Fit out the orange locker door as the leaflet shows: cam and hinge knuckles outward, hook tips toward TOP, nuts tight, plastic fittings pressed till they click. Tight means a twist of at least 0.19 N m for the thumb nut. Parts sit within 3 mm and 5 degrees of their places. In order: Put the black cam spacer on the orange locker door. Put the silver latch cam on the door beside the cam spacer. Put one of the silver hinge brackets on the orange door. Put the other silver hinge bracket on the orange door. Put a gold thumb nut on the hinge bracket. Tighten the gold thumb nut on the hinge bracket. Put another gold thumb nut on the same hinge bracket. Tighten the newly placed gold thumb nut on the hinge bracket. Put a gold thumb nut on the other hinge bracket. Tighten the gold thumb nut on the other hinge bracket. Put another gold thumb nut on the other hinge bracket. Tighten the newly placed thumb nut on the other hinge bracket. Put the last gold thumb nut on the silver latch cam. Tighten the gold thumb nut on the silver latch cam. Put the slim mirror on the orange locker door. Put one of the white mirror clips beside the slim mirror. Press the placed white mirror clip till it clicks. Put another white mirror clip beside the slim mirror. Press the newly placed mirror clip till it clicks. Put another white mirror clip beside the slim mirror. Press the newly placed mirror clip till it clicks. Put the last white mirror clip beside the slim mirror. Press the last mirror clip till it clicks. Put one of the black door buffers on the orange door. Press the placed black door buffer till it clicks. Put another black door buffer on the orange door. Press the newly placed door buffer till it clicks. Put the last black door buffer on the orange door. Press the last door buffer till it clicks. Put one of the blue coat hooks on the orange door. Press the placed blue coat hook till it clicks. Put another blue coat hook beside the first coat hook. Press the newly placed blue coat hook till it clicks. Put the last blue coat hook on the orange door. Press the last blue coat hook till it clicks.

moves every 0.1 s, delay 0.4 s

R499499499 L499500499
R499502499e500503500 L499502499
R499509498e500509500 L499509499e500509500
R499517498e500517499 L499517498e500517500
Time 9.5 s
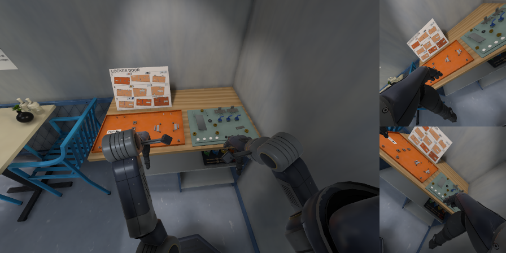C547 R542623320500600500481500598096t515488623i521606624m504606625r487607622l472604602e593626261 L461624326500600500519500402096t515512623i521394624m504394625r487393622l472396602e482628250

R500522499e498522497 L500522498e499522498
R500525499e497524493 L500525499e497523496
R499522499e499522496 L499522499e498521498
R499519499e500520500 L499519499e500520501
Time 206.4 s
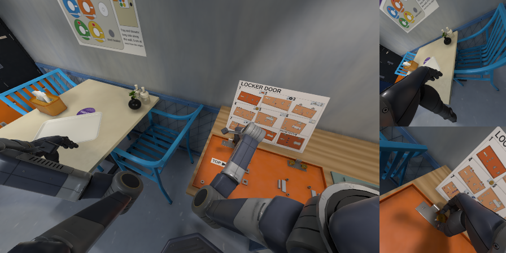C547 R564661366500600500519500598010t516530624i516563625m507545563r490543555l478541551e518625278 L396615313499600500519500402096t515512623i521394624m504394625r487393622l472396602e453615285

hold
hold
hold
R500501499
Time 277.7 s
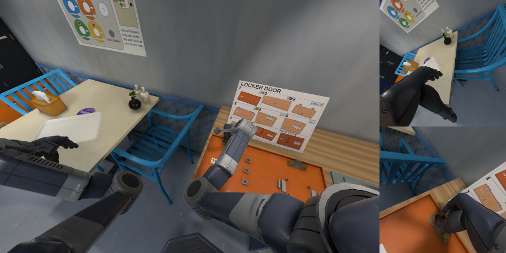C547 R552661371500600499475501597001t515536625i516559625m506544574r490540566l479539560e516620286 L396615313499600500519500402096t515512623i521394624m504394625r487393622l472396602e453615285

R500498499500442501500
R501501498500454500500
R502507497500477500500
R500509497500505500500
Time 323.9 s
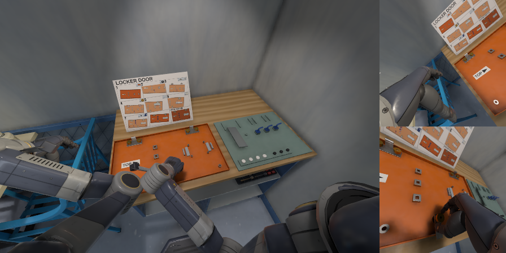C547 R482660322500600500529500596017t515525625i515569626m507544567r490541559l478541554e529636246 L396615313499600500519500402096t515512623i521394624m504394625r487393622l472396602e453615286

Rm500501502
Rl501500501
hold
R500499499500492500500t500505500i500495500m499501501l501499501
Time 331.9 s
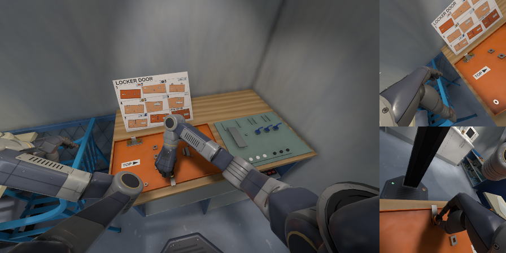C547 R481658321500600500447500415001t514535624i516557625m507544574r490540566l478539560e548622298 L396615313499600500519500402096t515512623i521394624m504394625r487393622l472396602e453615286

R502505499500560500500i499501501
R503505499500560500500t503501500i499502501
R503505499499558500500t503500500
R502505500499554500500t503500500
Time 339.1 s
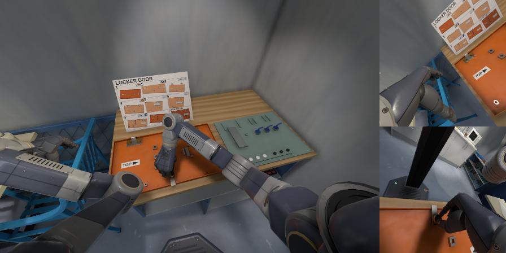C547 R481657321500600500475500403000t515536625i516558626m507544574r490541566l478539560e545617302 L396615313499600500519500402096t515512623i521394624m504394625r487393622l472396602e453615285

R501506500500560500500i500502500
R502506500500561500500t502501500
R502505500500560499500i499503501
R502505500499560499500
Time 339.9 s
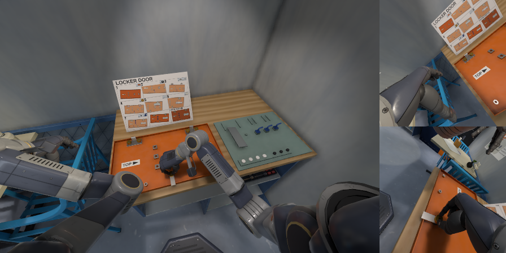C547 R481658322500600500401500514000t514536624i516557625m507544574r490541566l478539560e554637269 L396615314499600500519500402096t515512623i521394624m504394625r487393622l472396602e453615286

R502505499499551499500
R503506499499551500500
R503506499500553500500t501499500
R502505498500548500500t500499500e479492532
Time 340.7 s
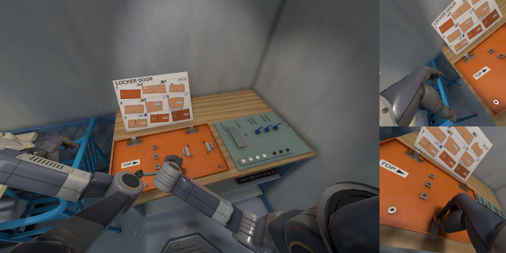C547 R481658322499600501512499599000t516537624i516559626m507544574r490541566l478539560e546637270 L396615314499600500519500402096t515512623i521394624m504394625r487393622l472396602e453615286

hold
R502502498499486500500t499498501
R502497499499463500500
R501495499499450500500
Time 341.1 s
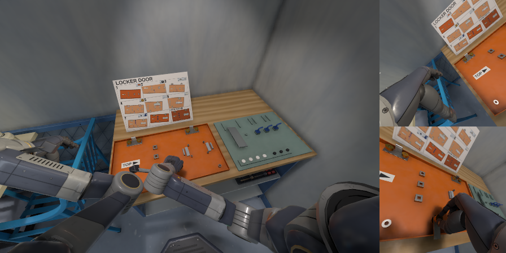C547 R481658322500600501520499598000t516536624i516558625m507544574r490541566l478539560e545636271 L396615314499600500519500402096t515512623i521394624m504394625r487393622l472396602e453615286

R501496499500448501500t499500500i500499500
R501497500501449501500
R501498501501450501500t500501500
R501498501500450501500
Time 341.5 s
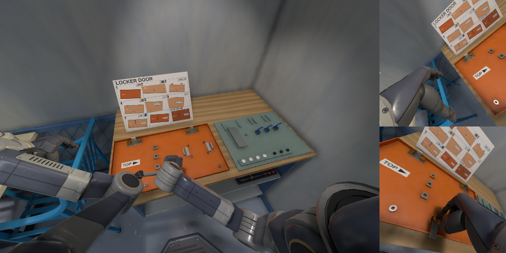C547 R481657321501600499483501599003t515534625i516559626m507544574r490541566l478539560e549638266 L396615313500600500519500402096t515512623i521394624m504394625r487393622l472396602e453615285

R501499500500447501500
R501499500500443501500
R501499500500442501500
R500499499500442501500e500476558
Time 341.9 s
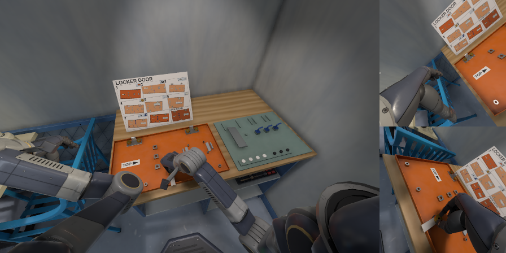C547 R481657322501600500419501558002t515535625i516558626m507544574r490541566l478539560e554639260 L396615314499600500519500402096t515512623i521394624m504394625r487393622l472396602e453615286

R500499499500441500500
R501499499500441500500
R501499498499442500500
R500499499499445500500
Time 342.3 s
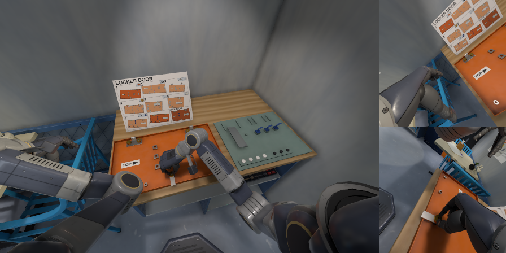C547 R481657321500600500406500465001t515535625i516558626m507544574r490541566l478539560e555631283 L396615313499600500519500402096t515512623i521394624m504394625r487393622l472396602e453615285

R500503499500464501500
R501508498500490501500
R502508499500521500500
R502506499500546499500
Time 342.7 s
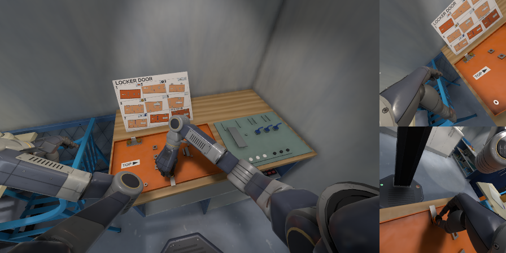C547 R481657321501600500458500409001t515535625i516558626m507544574r490541566l478539560e549621299 L396615313499600500519500402096t515512623i521394624m504394625r487393622l472396602e453615285

R502506499500557500500t501500500
R502506500500559500500
R502506500500560499500t503500500
R502506499499560499500
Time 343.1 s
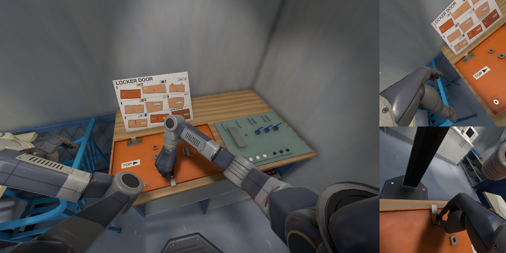C547 R481658321500600500447500415001t513535625i516558626m507544574r490541566l478539560e549621299 L396615313499600500519500402096t515512623i521394624m504394625r487393622l472396602e453615286

R502506499499560500500t504500500
R502506499500560500500
R502505499500557500500t504500500
R503505498499554500500t504500500
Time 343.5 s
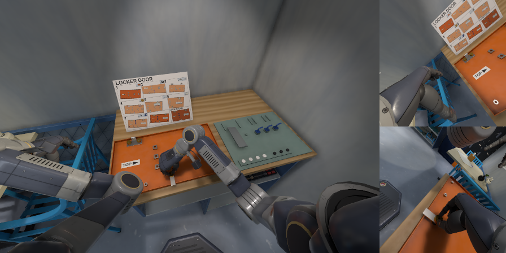C547 R481658322500600500401500487000t513536624i516558626m507544574r490541566l478539560e555634277 L396615314499600500519500402096t515512623i521394624m504394625r487393622l472396602e453615286

R502505498499552499500
R502505498500551499500t503499500i500499499
R502506498500551500500
R503506498499552500500
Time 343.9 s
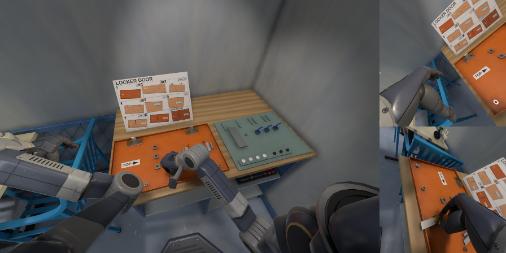C547 R481658322499600500419499559000t514536624i516559626m507544574r490541566l478539560e554639261 L396615314499600500519500402096t515512623i521394624m504394625r487393622l472396602e453615286

R502505498499550500500t500499500
R502504498500532499500i500498500
R502504498500512499500i500497500
Rt499499501
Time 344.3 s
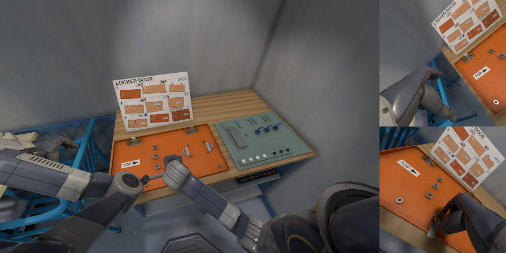C547 R481658322499600500492500600001t517536624i516560625m507544574r490541566l478539560e550638265 L396615314499600500519500402096t515512623i521394624m504394625r487393622l472396602e453615286

hold
R502504498499497500500
R502500498499478500500e516504488
R502496498499458500500t498499500
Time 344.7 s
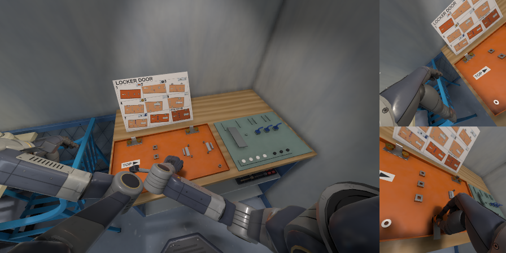C547 R481658322500600501520499598001t517536624i516559625m507544574r490541566l478539560e545636271 L396615313499600500519500402096t515512623i521394624m504394625r487393622l472396602e453615286

R501495499499450501500
R500496499500449501500t499500500
R501498500501450501500i500499500
R501498500501450502500i500501500
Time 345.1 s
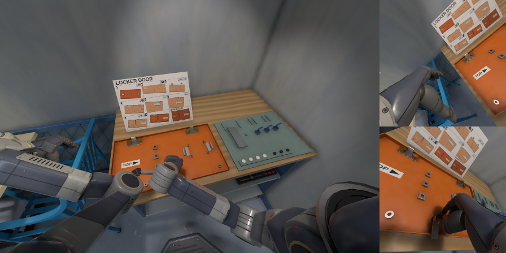C547 R482658322501600499487501599001t516535625i516559626m507544574r490541566l478539560e551638266 L396615313500600500519500402096t515512623i521394624m504394625r487393622l472396602e453615285

R501499500500448501500
R501499501500445501500
R501499500500443501500
R501499500500442501500
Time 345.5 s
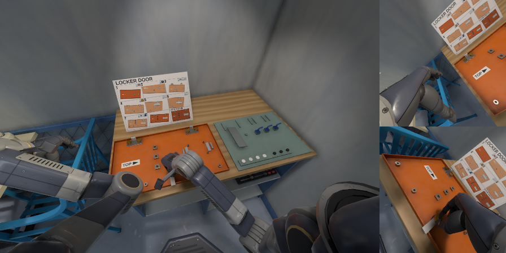C547 R481657321501600499427501569000t515535625i516557625m507544574r490541566l478539560e554639260 L396615314499600500519500402096t515512623i521394624m504394625r487393622l472396602e453615286

R501499499500441500500
R500499499500441500500
R500499499500442500500
R500498499500442500500
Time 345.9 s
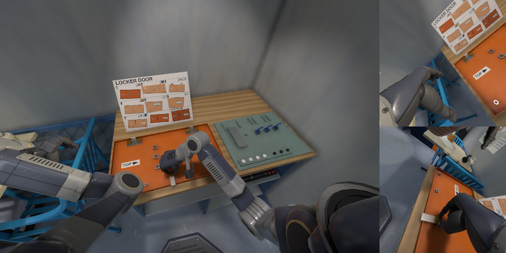C547 R481657321500600500400500491001t515535625i516558625m507544574r490541566l478539560e556636273 L396615313499600500519500402096t515512623i521394624m504394625r487393622l472396602e453615285

R501500499499449500500
R501505499499472501500
R501509498500499501500e502500501
R502506498501529500500
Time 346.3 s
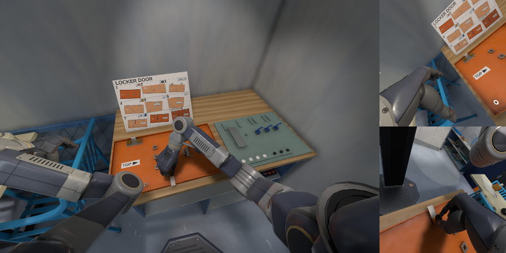C547 R481657321501600500445501417001t515535625i516558625m507544574r490541566l478539560e551623296 L396615313499600500519500402096t515512623i521394624m504394625r487393622l472396602e453615285

R502506499501550499500
R502506500500558500500i499502501
R502506500499560500500t502501500
R502506499499560500500
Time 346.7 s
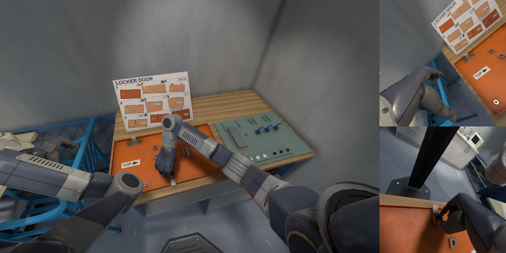C547 R481658321500600500460500408001t514535624i516557625m507544574r490541566l478539560e548618302 L396615313499600500519500402096t515512623i521394624m504394625r487393622l472396602e453615286

R502506499500560499500t503501500
R502506499500560499500
R502506499499559499500
R502506499499556500500t503500500i500502501
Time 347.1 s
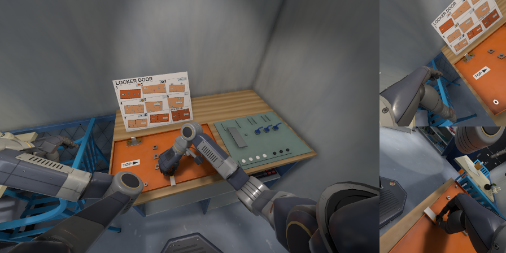C547 R481658322499600500404499472000t513535624i516557625m507544574r490541566l478539560e556632282 L396615313499600500519500402096t515512623i521394624m504394625r487393622l472396602e453615286

R502506499500554500500
R502506498500552499500
R502506498499550499500
R502506498499551500500t500499500i499502500
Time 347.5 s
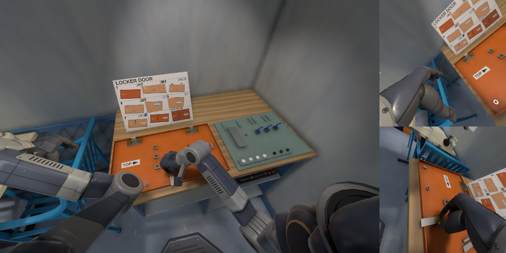C547 R481658322499600500417499555000t515536624i516558626m507544574r490541566l478539560e555639261 L396615314499600500519500402096t515512623i521394624m504394625r487393622l472396602e453615286

R502506498499553500500
R502505498500546500500
R502505498500526499500
Rt499499500
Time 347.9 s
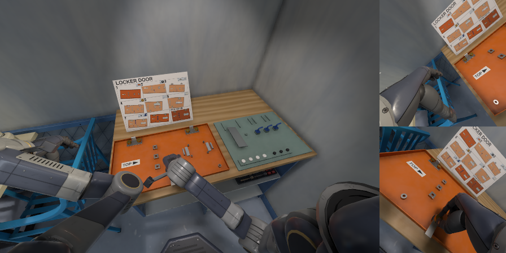C547 R481658322500600500469500595000t517536624i516558626m507544574r490541566l478539560e553639261 L396615314499600500519500402096t515512623i521394624m504394625r487393622l472396602e453615286

Rt499499501
Rt498499501
R502503498499492500500
R502499499499471500500
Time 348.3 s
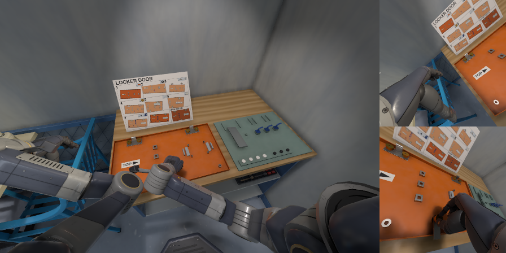C547 R481658322500600501520499598000t516536624i516558625m507544574r490541566l478539560e545636272 L396615314499600500519500402096t515512623i521394624m504394625r487393622l472396602e453615286

R502496499499454501500t497497500
R501495499500449501500
R501496500501450501500t500499500i500499500
R501498500501450501500t501501500e509499496
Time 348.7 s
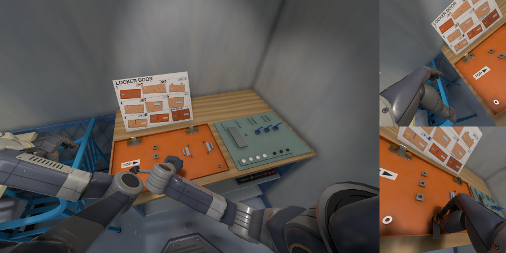C547 R481658322501600500500500600000t516536625i516559626m507544574r490541566l478539560e549637268 L396615314500600500519500402096t515512623i521394624m504394625r487393622l472396602e453614286

R500499500500449501500
R501499501500447501500
R501499500500444501500
R501499499500443500500
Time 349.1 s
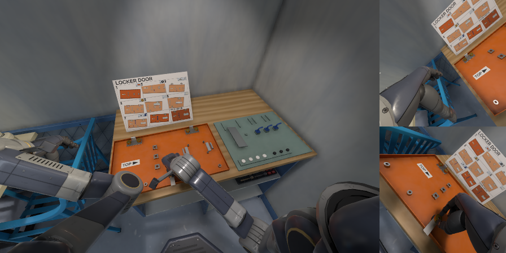C547 R481657321501600500430501571002t514534625i516559626m507544574r490541566l478539560e555639260 L396615314499600500519500402096t515512623i521394624m504394625r487393622l472396602e453614286

R501499499500442500500
R500499499500441501500
R500499499500441501500
R500499499500442500500
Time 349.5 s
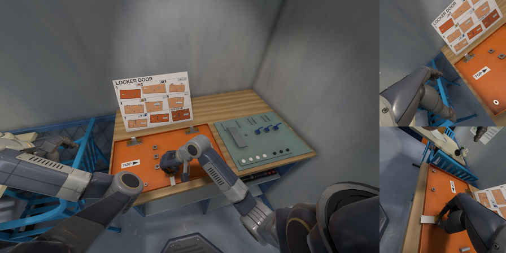C547 R481657322500600500400500507001t515535625i516558626m507544574r490541566l478539560e557636270 L396615313499600500519500402096t515512623i521394624m504394625r487393622l472396602e453615285

R500498499500442500500
R500501499500455500500
R501507498500479500500
R502509498500508500500
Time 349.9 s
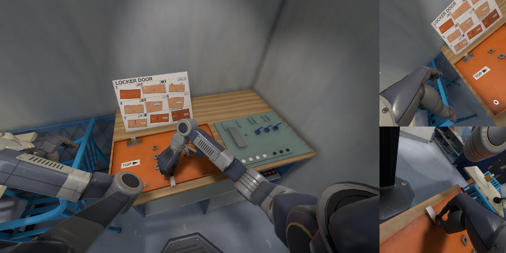C547 R481657321500600500433500426001t515535625i516558626m507544574r490541566l478539560e554625294 L396615313499600500519500402096t515512623i521394624m504394625r487393622l472396602e453615285

R503506499500537500500
R502506500500554500500i500501500
R502506500500559499500
R502506500500560499500t503501500
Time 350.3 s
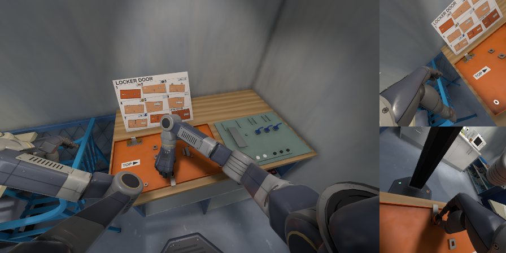C547 R481658321500600500476500403001t515535625i516557625m507544574r490541566l478539560e545614305 L396615313500600500519500402096t515512623i521394624m504394625r487393622l472396602e454615285

R502506499500560500500
R502506499500560500500i500501501
R502506499499560499500t504501500
R502506499499559499500
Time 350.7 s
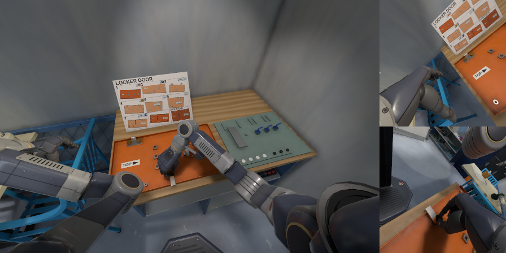C547 R481658322500600500415500448000t513535624i516558625m507544574r490541566l478539560e554626292 L396615313499600500519500402096t515512623i521394624m504394625r487393622l472396602e453615286

R503506499500555500500t504500500i500502500
R503506498500552500500
R502506498499551499500i499501500
R502505498499551500500
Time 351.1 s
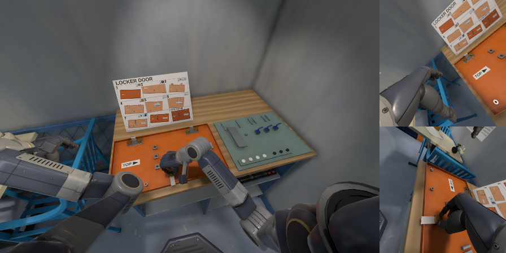C547 R481658322500600500406500533000t514536624i516558626m507544574r490541566l478539560e556637268 L396615314499600500519500402096t515512623i521394624m504394625r487393622l472396602e453615286

R502506499499552500500e489495528
R502506498499553500500t501499500e480492538
R502505498500540499500t500499501
R502505498500519499500i500500501
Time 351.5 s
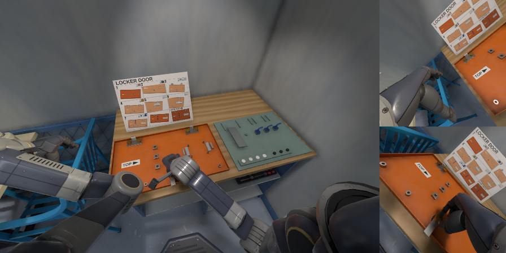C547 R481658322500600500456500590000t516537624i516559625m507544574r490541566l478539560e554639259 L396615314499600500519500402096t515512623i521394624m504394625r487393622l472396602e453615286

Rt499499501
R502505498
Rt499498500
R502502499499487500500
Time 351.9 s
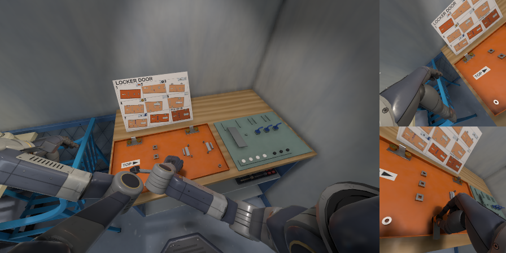C547 R481658322500600501518499598000t516536624i516558625m507544574r490541566l478539560e547636272 L396615314499600500519500402096t515512623i521394624m504394625r487393622l472396602e453615286

R502498499499465500500t498498500
R501496498499452501500
R500496499500449501500i500500499
R501497500501449501500t500501500
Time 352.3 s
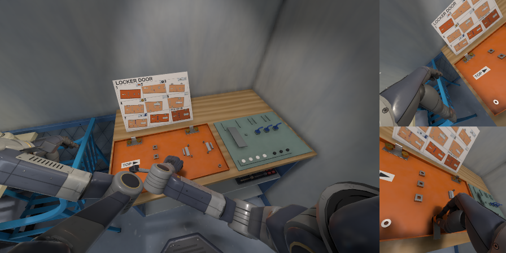C547 R481658322501600501512499599000t516536625i516558626m507544574r490541566l478539560e548636272 L396615314499600500519500402096t515512623i521394624m504394625r487393622l472396602e453615286

R501498500501449501500
R500498500500449501500
R500499501500447501500
R501499500500444501500
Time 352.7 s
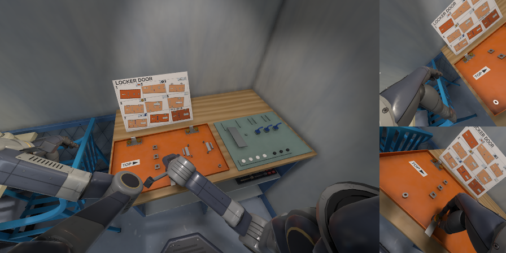C547 R481657322501600499440501580001t515535625i516558625m507544574r490541566l478539560e555639261 L396615313499600500519500402096t515512623i521394624m504394625r487393622l472396602e453614286

R501499500500442501500e507480555
R501499499500441501500
R502499499500441500500
R501498499500442500500
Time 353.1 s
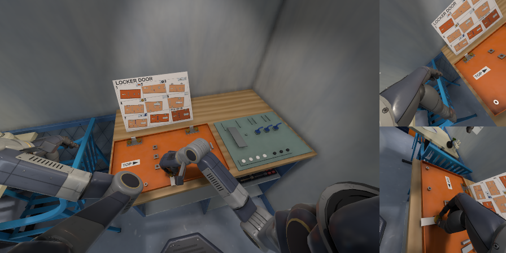C547 R481657321501600500401501511000t515536625i516558625m507544574r490541566l478539560e557636272 L396615313499600500519500402096t515512623i521394624m504394625r487393622l472396602e453614286

R500498499500442500500
R500499499500443500500
R500503499499462500500
R501508498
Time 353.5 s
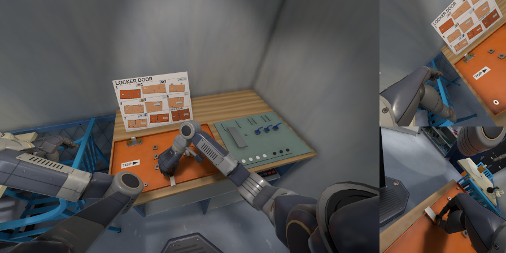C547 R481657321500600500422500438000t515536625i516558625m507544574r490541566l478539560e556627291 L396615313499600500519500402096t515512623i521394624m504394625r487393622l472396602e453615285

R502508498500518500500
R502506499501544500500
R502506499501556500500t501500500i500501501e533534463
R502506499500559500500t502500500
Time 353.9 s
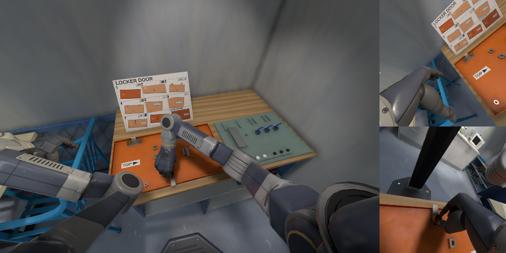C547 R481658321500600499478499403000t515536625i516558625m507544574r490541566l478539560e545614306 L396615313499600500519500402096t515512623i521394624m504394625r487393622l472396602e454615285

R502506500499560500500t503500500
R502506500499560499500
R502506499500560499500t504500500
R502506499500560499500
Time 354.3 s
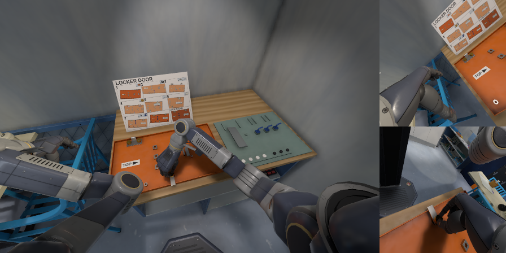C547 R481658321500600501424500435000t513536624i516557625m507544574r490541566l478539560e554623297 L396615313499600500519500402096t515512623i521394624m504394625r487393622l472396602e453615286

R502506499499558500500i499502501
R502506499500554500500
R503506499500552499500
R503506499499551499500
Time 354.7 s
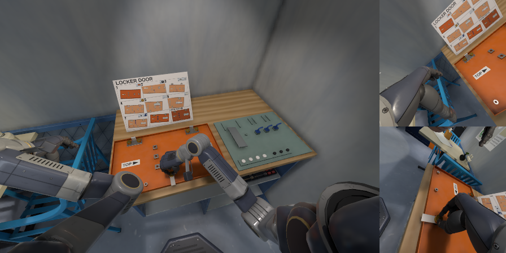C547 R481658322500600500402500518000t515536624i516558625m507544574r490541566l478539560e558636273 L396615314499600500519500402096t515512623i521394624m504394625r487393622l472396602e453615286

R502506499499551500500t501499500i500501500
R503506499499552499500
R503506499499551499500t500499501
R502505498500535500500t499499501
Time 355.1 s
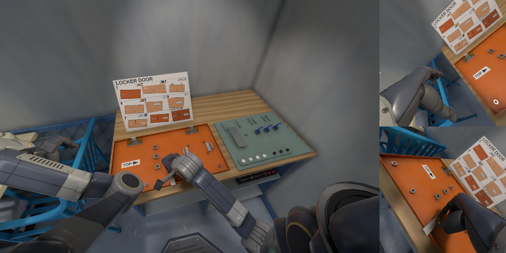C547 R481658322500600500453500588000t517536624i516558626m507544574r490541566l478539560e555639260 L396615314499600500519500402096t515512623i521394624m504394625r487393622l472396602e453615286

R502505497500514500500
Rt499499500
Ri499501500
R503504499499498500500
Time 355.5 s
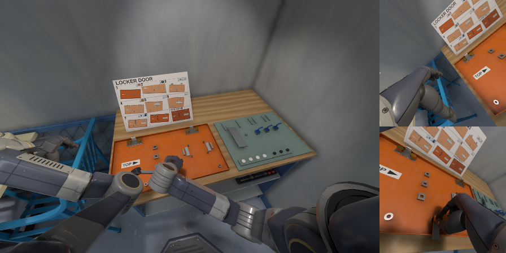C547 R481658322500600501518499598000t516536625i516558626m507544574r490541566l478539560e547636272 L396615314499600500519500402096t515512623i521394624m504394625r487393622l472396602e453615286

R503501499499480500500
R502496499499459500500t498499500
R501495499500450500500
R501496499501450501500t499500500
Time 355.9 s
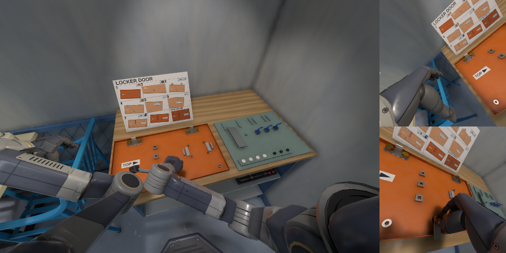C547 R481658322500600501518499598000t516536624i516558625m507544574r490541566l478539560e546636273 L396615314499600500519500402096t515512623i521394624m504394625r487393622l472396602e453615286

R501498500500450501500i500499500e511501489
R501498501500449501500
R501499501501448501500
R500499500501446501500
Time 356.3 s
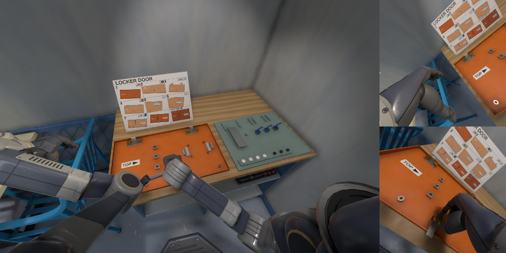C547 R481657321501600499460501592002t514535624i516559626m507544574r490541566l478539560e553638264 L396615313499600500519500402096t515512623i521394624m504394625r487393622l472396602e453614286

R501502499500453501500t501500500
R502510499500474501500
R502515498
R503517497t500501500
